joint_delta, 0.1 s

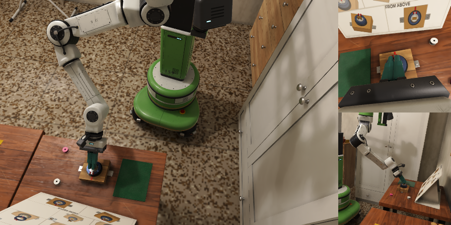R joints 68 78 -136 110 -2 -37 -89, 849 -86 79, 68 12 -72, 18 -98 0, 4. Torso joints 510. Base. Camera 1076 276 1062, -51 -12 -85, -32 95 5

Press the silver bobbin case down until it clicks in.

R495517501512515496502540 B500500500
